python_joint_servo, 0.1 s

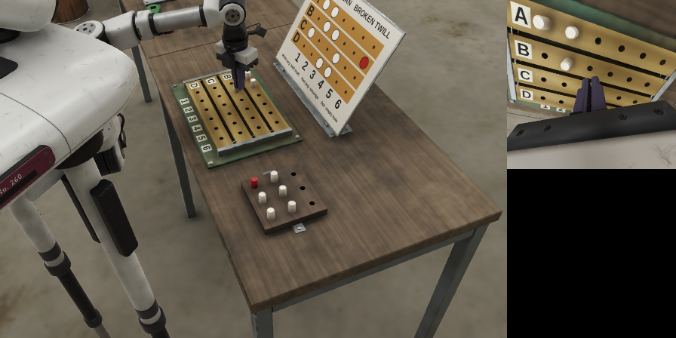R joints -48 96 81 105 81 97 131, 723 -42 948, 0 0 -100, -15 -99 0, 3. Torso joints 595. Base. Camera -183 -671 1722, 58 39 -71, 51 -86 -5
arm.servo_j([-0.839, 1.679, 1.406, 1.833, 1.421, 1.700, 2.278])
arm.gripper.move(0.003)
torso.move(0.595)
base.move(0.000, 0.000, 0.000)

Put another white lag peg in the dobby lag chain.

arm.servo_j([-0.809, 1.687, 1.396, 1.939, 1.395, 1.689, 2.140])
arm.gripper.move(0.031)
